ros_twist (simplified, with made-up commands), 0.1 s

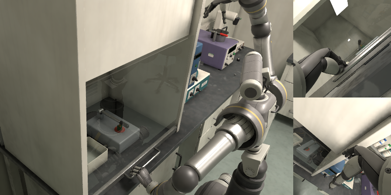R 430 -34 736, 0 0 -100, 100 0 0, 81, tips 13 -10 103, 18 89 104, 3 90 105, -11 90 102, -24 88 86. L 478 402 46, 88 -10 -46, -46 8 -89, 0, tips 12 -45 100, 20 -42 106, 3 -45 105, -11 -42 103, -23 -44 92. Camera -70 1201 1111, 46 -70 -54, -79 -60 10

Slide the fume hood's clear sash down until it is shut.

right_twist: {linear: {x: 0.000, y: 0.000, z: 0.000}, angular: {x: 0.00, y: 0.00, z: 0.00}}
right_gripper: {position: 0.081}
right_thumb: {thumb_x: 0.000, thumb_y: 0.000, thumb_z: 0.000}
right_index: {index_x: 0.000, index_y: 0.000, index_z: 0.000}
right_middle: {middle_x: 0.000, middle_y: 0.000, middle_z: 0.000}
right_ring: {ring_x: 0.000, ring_y: 0.000, ring_z: 0.000}
right_little: {little_x: 0.000, little_y: 0.000, little_z: 0.000}
left_twist: {linear: {x: 0.000, y: 0.000, z: -0.017}, angular: {x: 0.00, y: 0.00, z: 0.00}}
left_gripper: {position: 0.000}
left_thumb: {thumb_x: -0.011, thumb_y: 0.011, thumb_z: -0.005}
left_index: {index_x: 0.000, index_y: 0.000, index_z: 0.000}
left_middle: {middle_x: 0.000, middle_y: 0.000, middle_z: 0.000}
left_ring: {ring_x: 0.000, ring_y: 0.000, ring_z: 0.000}
left_little: {little_x: 0.000, little_y: 0.000, little_z: 0.000}
